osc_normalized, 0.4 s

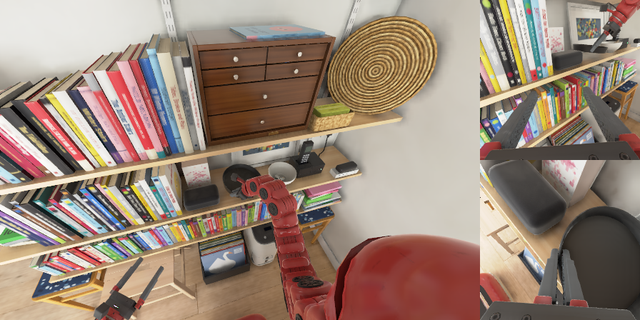R 642 -125 65, 50 36 -79, 70 -70 12, 6. L 429 238 56, 81 -57 -15, -57 -82 2, 80. Camera 162 -22 760, 69 -20 -69, -27 -96 0

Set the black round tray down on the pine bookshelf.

[0.007, 0.010, -0.189, -0.126, 0.049, 0.054, 1.00, 0.000, 0.000, 0.000, 0.000, 0.000, 0.000, -1.00]
